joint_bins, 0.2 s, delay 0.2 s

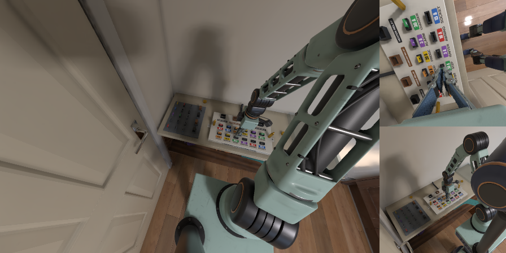R joints 10 28 9 128 -10 25 -84, 405 -11 72, 0 0 -100, -100 -2 0, 3. Torso joints 440. Base. Camera -13 155 702, 52 15 -84, 28 -96 0

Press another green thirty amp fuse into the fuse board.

128 129 128 128 128 127 128 0 128 128 128 128
